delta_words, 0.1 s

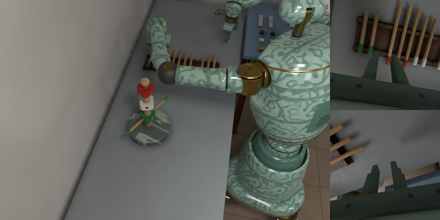R 329 1137 1434, -3 100 0, 38 1 92, 25. L -32 1098 1294, 7 95 31, 98 -1 -19, 25. Base. Camera 1232, -1 77 63, 100 1 0

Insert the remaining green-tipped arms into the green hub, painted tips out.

R right 0 tipaway 0 L left 25 down 46 away 22 tipaway 0 B500500500
